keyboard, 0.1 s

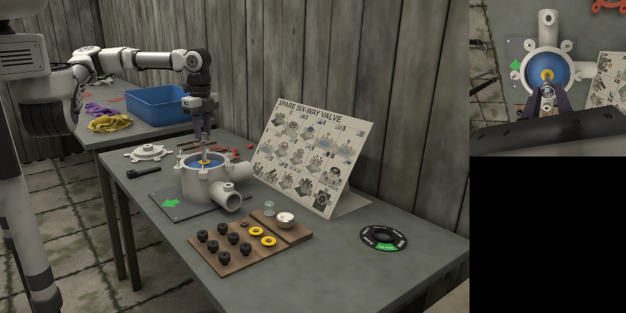R -111 336 1061, 0 100 0, 68 0 73, 27. Base. Camera 1310, -1 37 93, 100 3 0

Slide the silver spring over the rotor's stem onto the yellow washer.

> a1 f15 w1 x9
